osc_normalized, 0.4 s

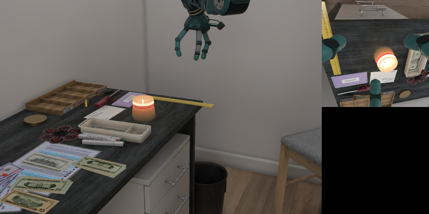R 460 -328 246, 5 21 -98, 46 86 21, 91, tips 0 -54 153, 46 27 153, -46 27 153. Camera -84 1149 644, 39 -85 -36, -91 -41 -2

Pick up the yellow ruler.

[-0.026, -0.368, 0.256, 0.058, -0.055, 0.421, -0.23, 0.000, 0.000, 0.000, 0.000, 0.000, 0.000, 0.000, 0.000, 0.000]
